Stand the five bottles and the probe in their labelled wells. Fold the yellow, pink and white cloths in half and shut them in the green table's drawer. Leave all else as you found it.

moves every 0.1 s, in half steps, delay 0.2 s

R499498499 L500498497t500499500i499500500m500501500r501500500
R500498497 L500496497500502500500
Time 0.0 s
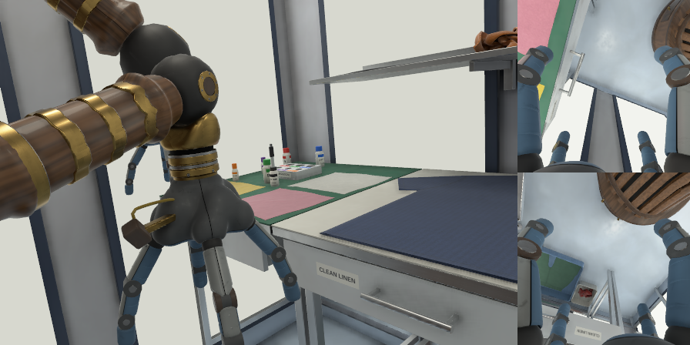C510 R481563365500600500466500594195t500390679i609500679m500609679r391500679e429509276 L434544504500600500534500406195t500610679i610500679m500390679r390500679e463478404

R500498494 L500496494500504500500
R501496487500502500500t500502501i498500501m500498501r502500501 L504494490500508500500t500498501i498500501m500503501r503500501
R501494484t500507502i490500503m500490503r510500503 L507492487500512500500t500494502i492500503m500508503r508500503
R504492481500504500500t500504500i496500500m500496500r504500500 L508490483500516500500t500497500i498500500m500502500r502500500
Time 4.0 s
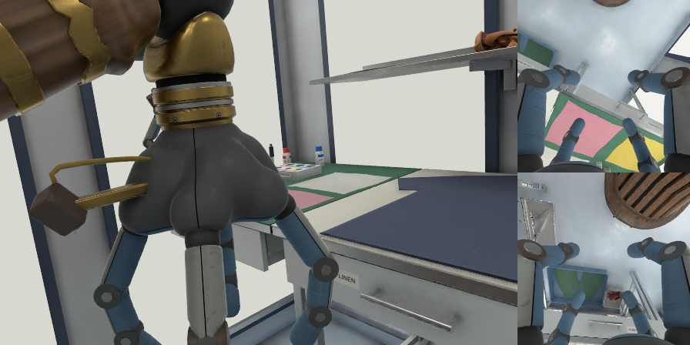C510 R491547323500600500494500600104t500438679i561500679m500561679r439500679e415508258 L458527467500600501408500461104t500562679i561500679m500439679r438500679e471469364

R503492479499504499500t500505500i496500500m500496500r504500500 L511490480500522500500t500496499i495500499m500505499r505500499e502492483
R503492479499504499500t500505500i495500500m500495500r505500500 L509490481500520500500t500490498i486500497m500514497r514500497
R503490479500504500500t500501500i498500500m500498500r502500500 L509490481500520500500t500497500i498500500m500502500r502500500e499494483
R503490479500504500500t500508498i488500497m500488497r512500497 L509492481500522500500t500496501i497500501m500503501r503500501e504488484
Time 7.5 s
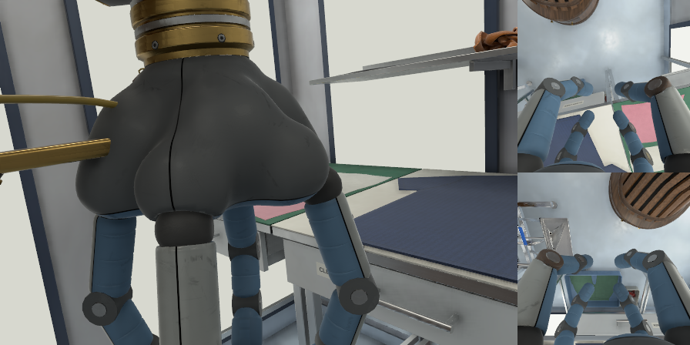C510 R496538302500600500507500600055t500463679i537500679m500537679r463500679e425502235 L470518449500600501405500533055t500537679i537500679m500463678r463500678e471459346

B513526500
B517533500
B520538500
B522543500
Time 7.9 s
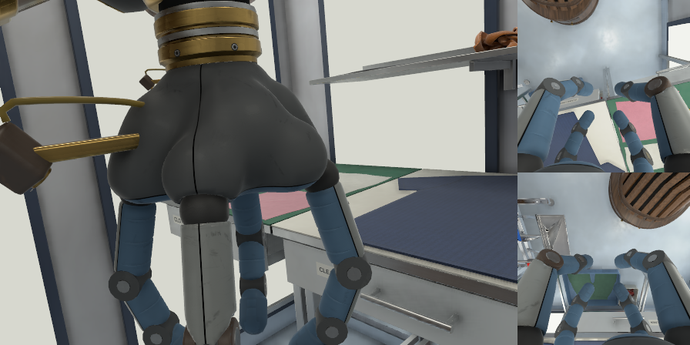C510 R498538313500600500507500600055t500463679i537500679m500537679r463500679e427503248 L471518459500600501406500533055t500537679i537500679m500463678r463500678e473459359

B524547501
B526552501
B528556500
B529559500
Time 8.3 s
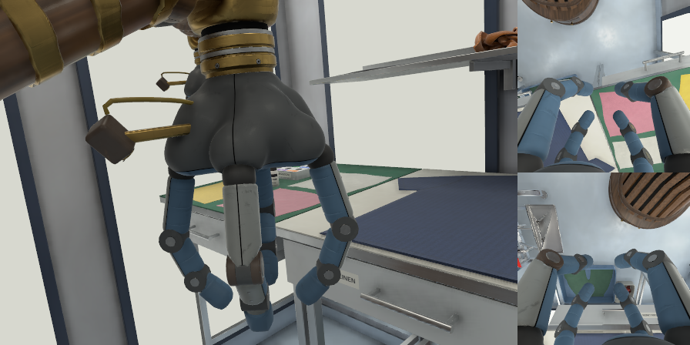C510 R501538335500600500507500600055t500463679i537500679m500537679r463500679e430503271 L474518481500600501405500533055t500537679i537500679m500463678r463500678e476459381

B530561500
B531562501
B532563500
B533563500
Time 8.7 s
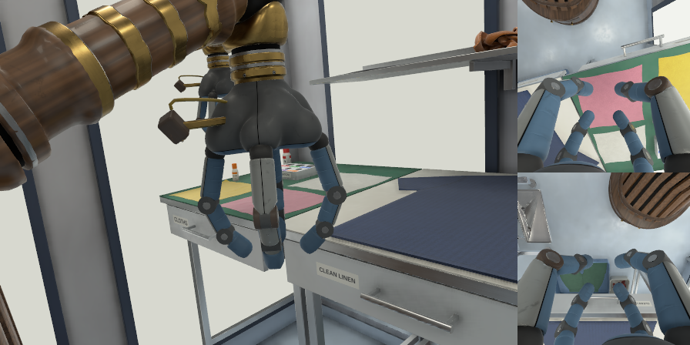C510 R504538364500600500507500600055t500463679i537500679m500537679r463500679e434502300 L477518510500600501405500533055t500537679i537500679m500463678r463500678e479459411

B532563500
B531562501
B530560501
B529557500
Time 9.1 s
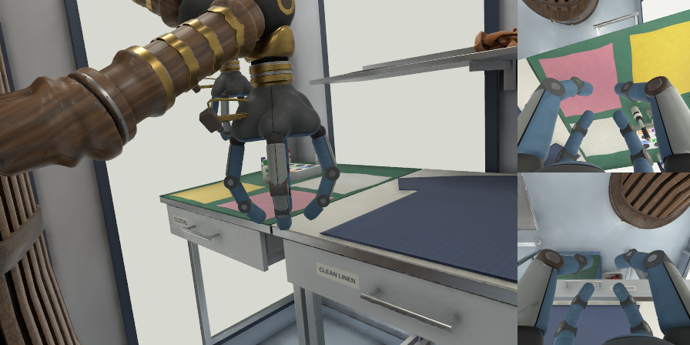C510 R508538395500600500507500600055t500463679i537500679m500537679r463500679e437502331 L481518541500600501405500532055t500537679i537500679m500463678r463500678e483459442

B528554500
B526551500
B523547500
B521541500
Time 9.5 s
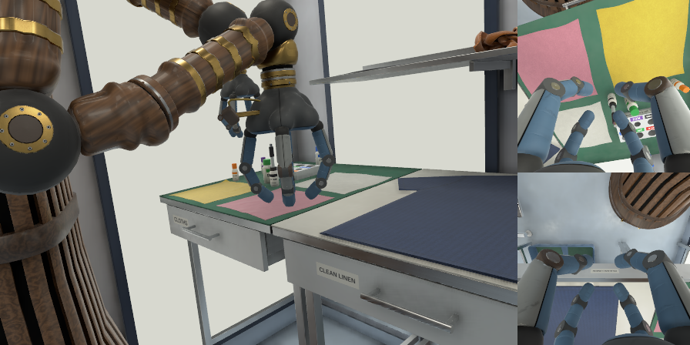C510 R511538423500600500507500600055t500463679i537500679m500537679r463500679e441502358 L484518569500600500405500532055t500537679i537500679m500463678r463500678e487459468

B518536501
B515530501
B512524500
B509518500
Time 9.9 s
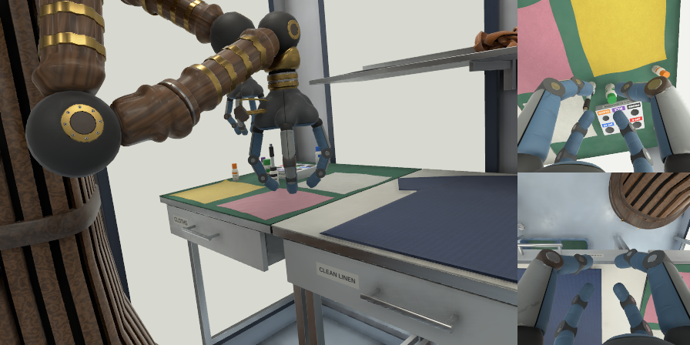C510 R513538443500600500507500600055t500463679i537500679m500537679r463500679e443502376 L486518589500600500405500532055t500537679i537500679m500463678r463500678e489459487

B506511500
B503505500
hold
hold
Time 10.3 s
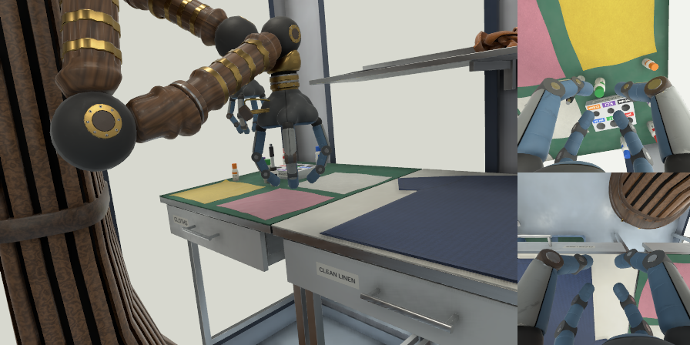C510 R514538450500600500507500600055t500463679i537500679m500537679r463500679e444502382 L487518597500600500405500532055t500537679i537500679m500463678r463500678e489459493

hold
hold
hold
L503506503
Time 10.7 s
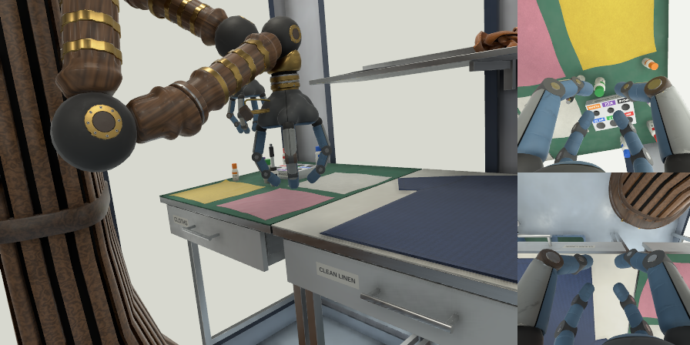C510 R514538450500600500507500600055t500463679i537500679m500537679r463500679e444502382 L487518596500600501405500532055t500537679i537500679m500463678r463500678e489459493

L510510504
L519518504
L527526506
L531536507
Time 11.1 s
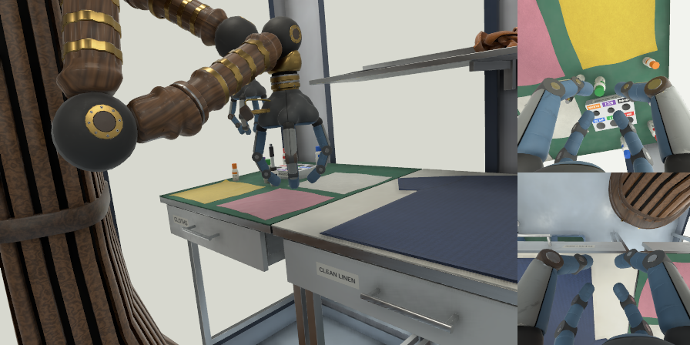C510 R515538450500600500507500600055t500463679i537500679m500537679r463500679e444502382 L489520597500600501405499532055t500537679i537500679m500463678r463500678e489459493

L533540509499502499500
L527544506e500504508
L517546505e497506506
L509548503e492512503
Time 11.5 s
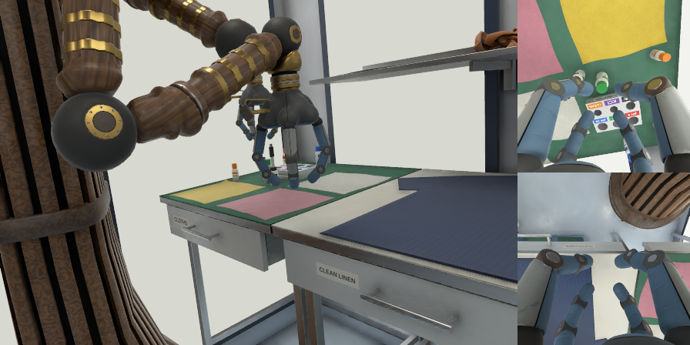C510 R515538450500600500507500600055t500463679i537500679m500537679r463500679e444502382 L496528598500600500406500533055t500537679i537500679m500463678r463500678e489460495

L501550501e489516503
L499550501e489518503
L499550501e489518503
L497544500e489514503
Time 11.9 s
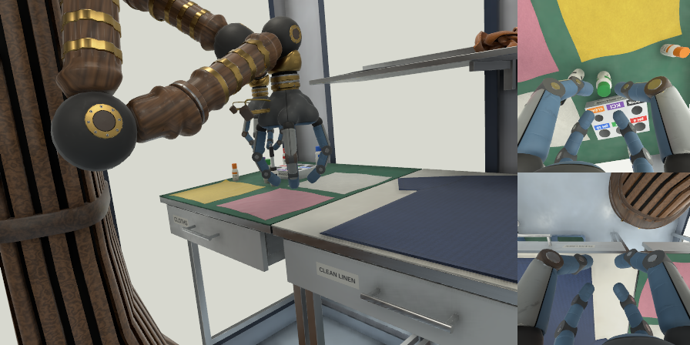C510 R515538450500600500507500600055t500463679i537500679m500537679r463500679e444502382 L499539598500600500406500533055t500537679i537500679m500463678r463500678e487464496

L497536500e492512503
L496526502e494508503
L497516500
L497506500
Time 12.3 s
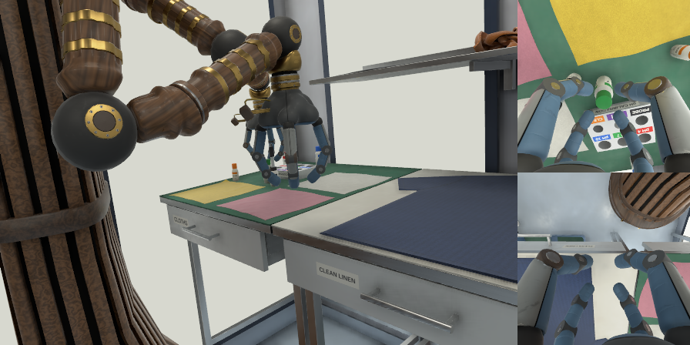C510 R515538450500600500507500600055t500463679i537500679m500537679r463500679e444503382 L499549598500600500406500533055t500537679i537500679m500463678r463500678e485466496

L497502500
hold
hold
Lt500494500i494500500m500504501r504500501
Lt500488500i489500500m500510501r510500501
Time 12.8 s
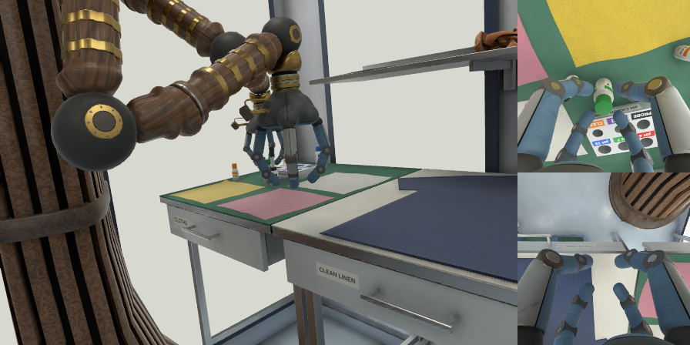C510 R515538450500600500507500600055t500463679i537500679m500537679r463500679e444502382 L498550598500600500406500533055t500537679i537500679m500463678r463500678e485467496

Lt500488500i488500500m500512500r512500500
Lt500487500i487500500m500513500r513500500
Lt500498499i497500499m500503499r503500499
Lt500495497i492500496m500508496r508500496
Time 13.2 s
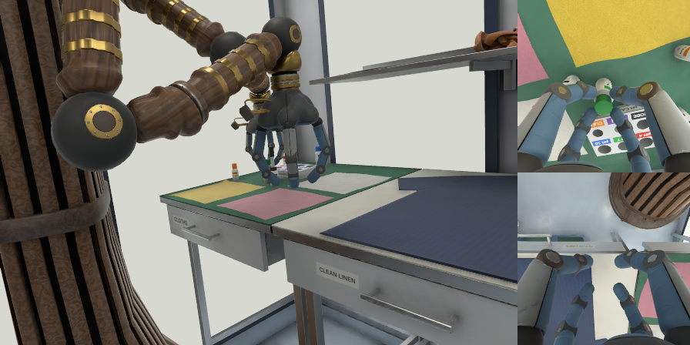C510 R515538450500600500507500600055t500463679i537500679m500537679r463500679e444502382 L498550598500600500406500533029t500523679i525500679m500475679r475500679e485467496

Lt500491496i488500494m500513494r513500494
Lt500493498i491500497m500509497r509500497
Li491500496m500509496r509500496
Lt500493497i490500495m500510495r510500495
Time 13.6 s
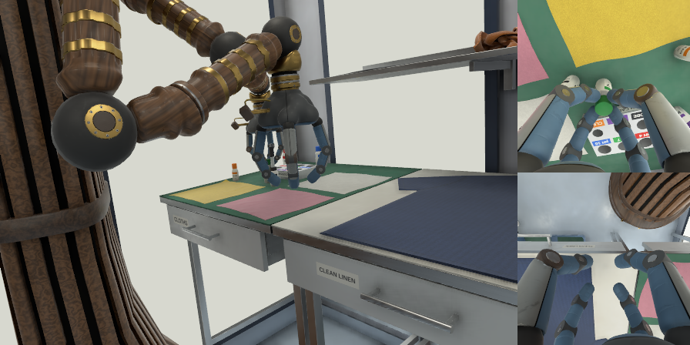C510 R515538450500600500507500600055t500463679i537500679m500537679r463500679e444502382 L498550598500600500406500533023t500520678i521500678m500478678r478500678e485467496

hold
Lt500493496
Li489500495m500511495r511500495
L499496501t500492496i489500494
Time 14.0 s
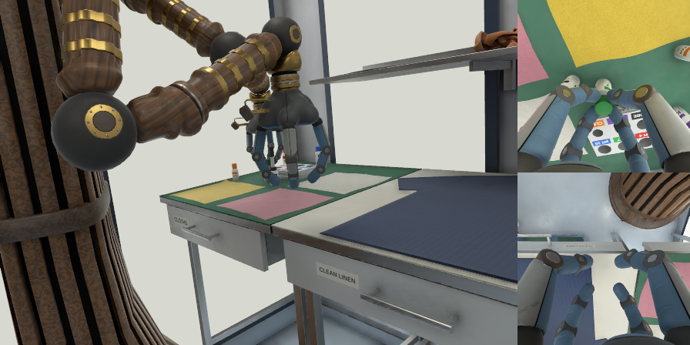C510 R515538450500600500507500600055t500463679i537500679m500537679r463500679e444502382 L498550598500600500406500533022t500520679i521500678m500478678r478500678e485467496

L499490501r511500494
L497480500i488500494m500512494r512500494
L497468500
L499458501
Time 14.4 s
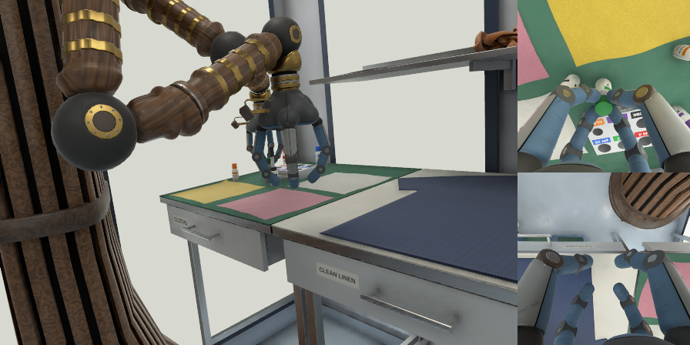C510 R515538450500600500507500600055t500463679i537500679m500537679r463500679e444502382 L498548598500600500406500533022t500520678i521500678m500478678r479500678e485466496

L500452503t500491495i486500493m500514493r514500493
L503456508e517482505
L510462515
L521472525
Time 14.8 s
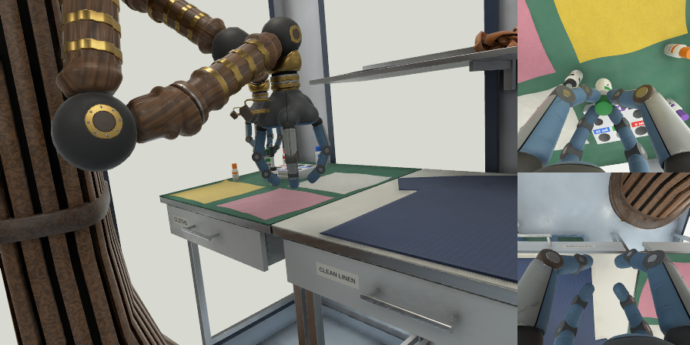C510 R515538450500600500507500600055t500463679i537500679m500537679r463500679e444502382 L499538599500600500406500533022t500520678i521500678m500479678r479500678e487463496

L531482534
L537492542500498500500
L541496547500496500500e529484548
L544498549501492499500e529480551
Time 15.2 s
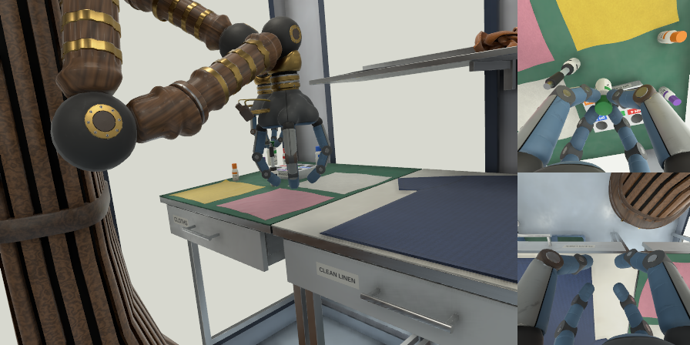C510 R515538450500600500507500600055t500463679i537500679m500537679r463500679e444502382 L506534606500600500405500532022t500520678i521500678m500478678r479500678e492461503

L549498551501488499500e527480553
L550500549501484499500e525480556
L550500552501482499500e523478557
L550500552501482499500e522478559
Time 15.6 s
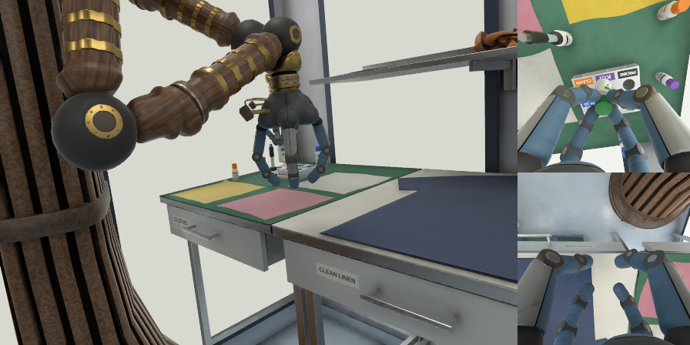C510 R515538450500600500507500600055t500463679i537500679m500537679r463500679e444502382 L517535617499600499403499524022t500520678i521500678m500478678r479500678e498456515

L547500549501482499500e518480557
L543504542501486499500e513484550
L532510533501488499500
L521514522501492499500
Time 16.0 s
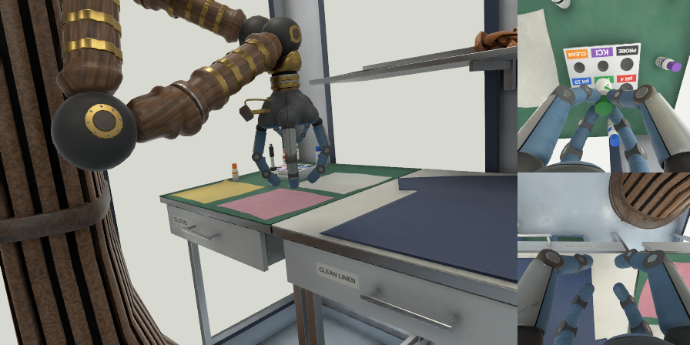C510 R515538450500600500507500600055t500463679i537500679m500537679r463500679e444502382 L528535627499600499401499512022t500520678i521500678m500478678r479500678e502452527

L510516510501496499500
L503516503
L500512500
L497506500
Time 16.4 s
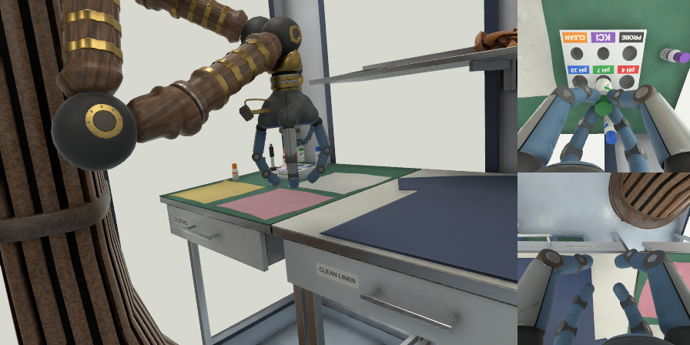C510 R515538450500600500507500600055t500463679i537500679m500537679r463500679e444502382 L531539630499600500400499508022t500520678i521500678m500478678r479500678e502452532

hold
hold
hold
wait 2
L499498499
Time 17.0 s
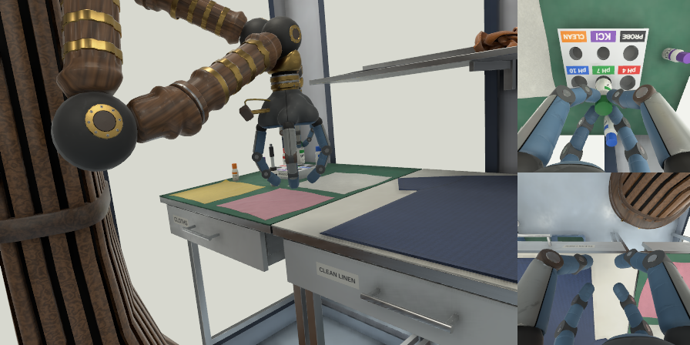C510 R515538450500600500507500600055t500463679i537500679m500537679r463500679e444502382 L531540630500600500400500508022t500520678i521500678m500478678r479500678e502453532

hold
L499496499
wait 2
L497500500
L496502499
L496502499
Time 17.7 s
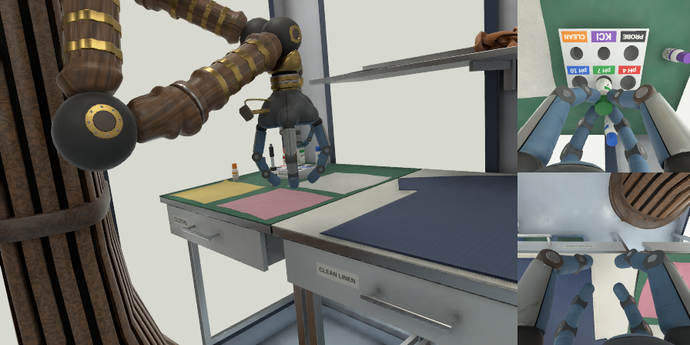C510 R515538450500600500507500600055t500463679i537500679m500537679r463500679e444502382 L531540630500600500400500508022t500520678i521500678m500478678r479500678e502453531

L496504499
L496510499
L496514499
L497514500
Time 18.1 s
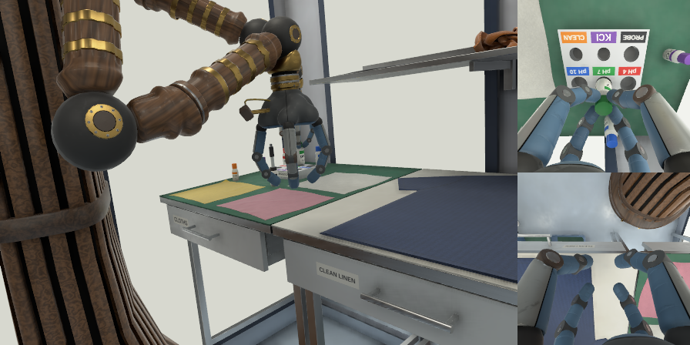C510 R515538450500600500507500600055t500463679i537500679m500537679r463500679e444502382 L531542630500600500400500508022t500520678i521500678m500478678r479500678e502454531

L497516500
L499518499e499502507
L499518499
L499514499
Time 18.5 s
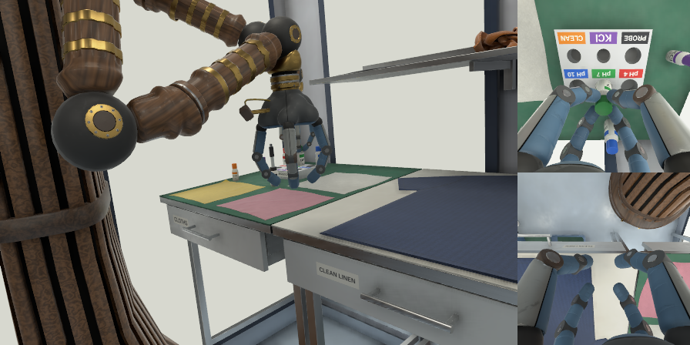C510 R515538450500600500507500600055t500463679i537500679m500537679r463500679e444502382 L531546630499600500400499508022t500520678i521500678m500478678r479500678e501455532

L497512500
L497508500
L499506499
hold
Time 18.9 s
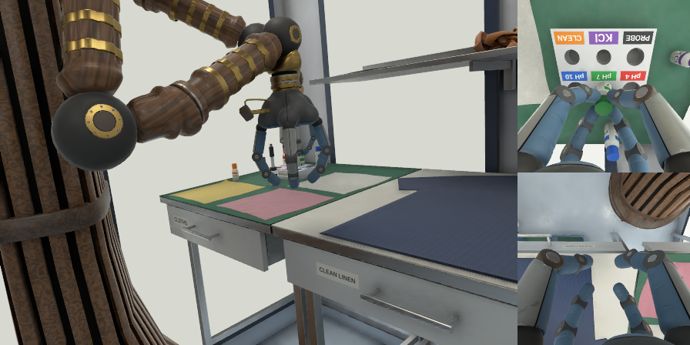C510 R515538450500600500507500600055t500463679i537500679m500537679r463500679e444502382 L531549630499600500400499508022t500520678i521500678m500478678r479500678e500456533

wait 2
Lt500495498i493499497m500507497r507501497
Lt500499500i499500500m500501500r501500500
Lt500501500i501500500m500499500r499500500
Lt500501500i502500500m500498500r498500500
Lt500502499i502500499m500498499r498500499
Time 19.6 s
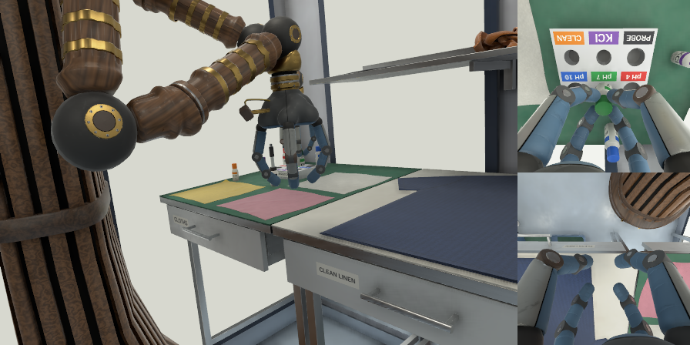C510 R514538450500600500507500600055t500463679i537500679m500537679r463500679e444502382 L531549630499600500400499508024t500521679i522500679m500477679r478500679e500456533

Lt500503499i503500499m500497499r497500499
Lt500510500i508500500m500492500r492500500
L497498500i509500501m500492501r492500501
hold
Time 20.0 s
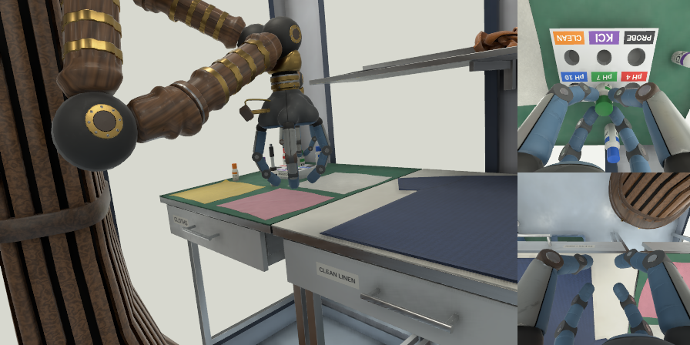C510 R515538450500600500507500600055t500463679i537500679m500537679r463500679e444502382 L531549630499600500400499508033t500526678i526500678m500474678r474500678e500456533

hold
hold
Lm500499500r499500500
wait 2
L497492500
L497484500
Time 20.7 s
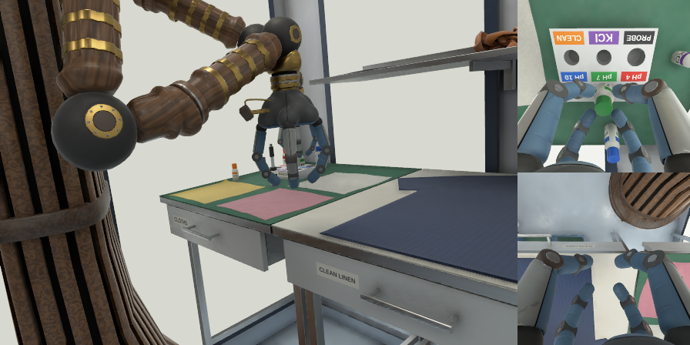C510 R515538450500600500507500600055t500463679i537500679m500537679r463500679e444502382 L531549630499600500400499508045t500532679i532500679m500467679r468500679e500456533

L500474500
L499466501
L496460507e513480504
L494460516
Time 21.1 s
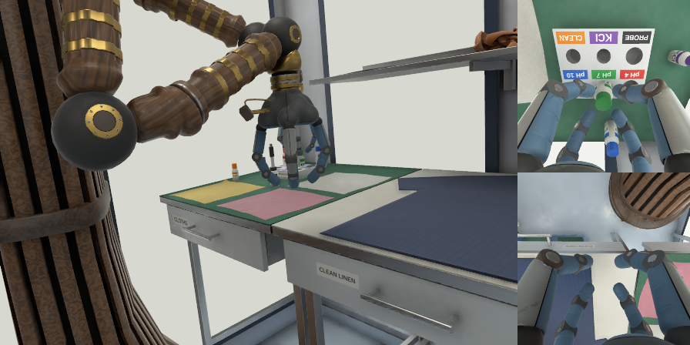C510 R515538450500600500507500600055t500463679i537500679m500537679r463500679e444502382 L531544630500600500400500508046t500532679i532500679m500467679r467500679e501455532

L488468530
L486478544501500501500
L482490557
L480496566501500501500e498492561
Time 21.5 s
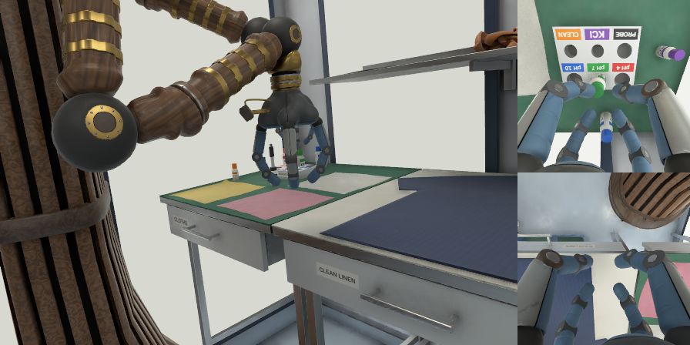C510 R515538450500600500507500600055t500463679i537500679m500537679r463500679e444503382 L529537636499600501400499508046t500532679i532500679m500467679r467500679e503452536

L479498570e497490565
L480496569503500500500e494492565
L477498569e490496564
L478496567504500501500e490494567
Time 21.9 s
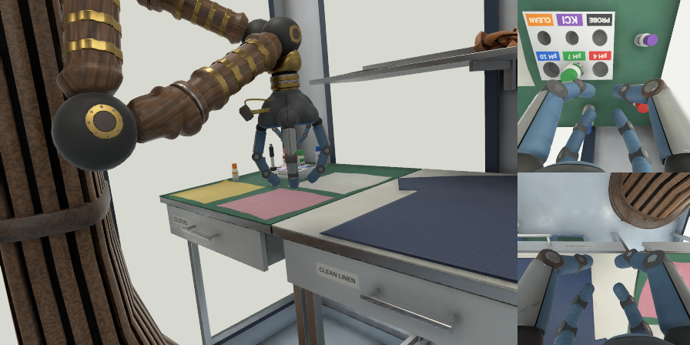C510 R515538450500600500507500600055t500463679i537500679m500537679r463500679e444502382 L525537651498600501400498508046t500532679i532500679m500467679r467500679e502450550

L480498566
L482500560
L485508546503500500500
L489512533
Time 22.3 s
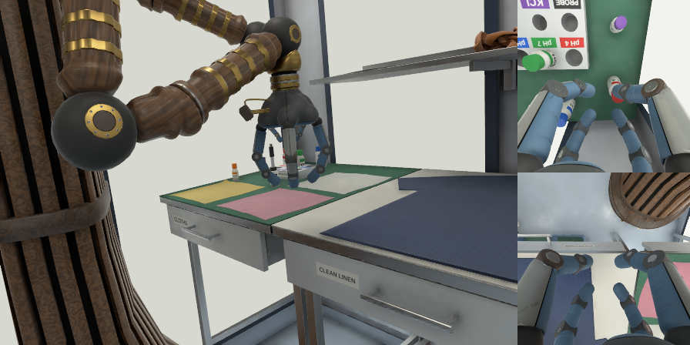C510 R514538450500600500507500600055t500463679i537500679m500537679r463500679e444502382 L521537666497600503400497507046t500532679i532500679m500467679r467500679e499449564

L494514519
L495516509
L497514500
L497508497
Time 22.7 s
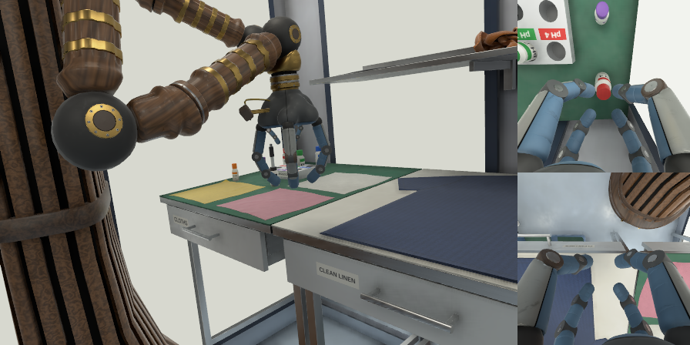C510 R514538450500600500507500600055t500463679i537500679m500537679r463500679e444502382 L520541671497600503400497508046t500532679i532500679m500467679r467500679e497450569

L499502499
hold
L499498499
hold
hold
